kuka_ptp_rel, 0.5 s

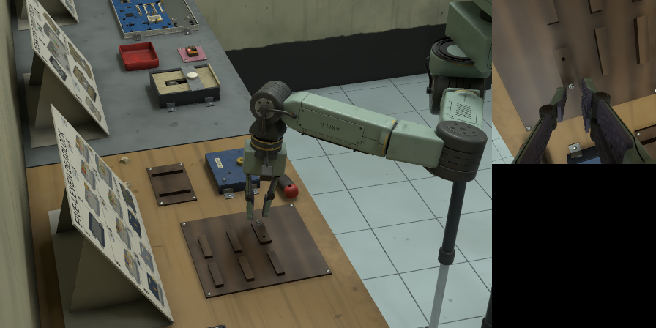R joints -72 99 81 105 85 92 -114, 712 161 51, 12 4 -99, 98 -17 11, 20. Torso joints 576. Base. Camera 982 1520 1063, -15 -82 -55, -98 18 -1

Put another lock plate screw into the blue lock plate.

PTP_REL {A1 2.63, A2 -0.81, A3 2.13, A4 -4.63, A5 -2.84, A6 2.82, A7 2.59}
GRIP(17.9)
